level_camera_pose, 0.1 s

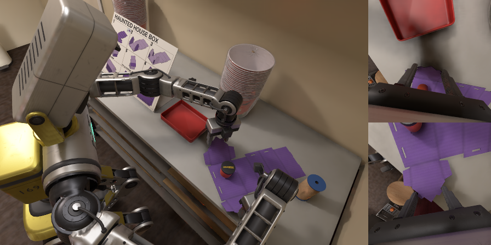R 251 653 177, 0 100 -1, 96 0 29, 61. L 172 651 438, 0 100 1, 96 0 29, 61. Base. Camera 716, 5 78 62, 100 -6 0
R563663294500600499596500529061 L543663359500600501596500529061 B500500500

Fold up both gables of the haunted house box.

R561657301498600507596500530058 L545657353502600493596500529058
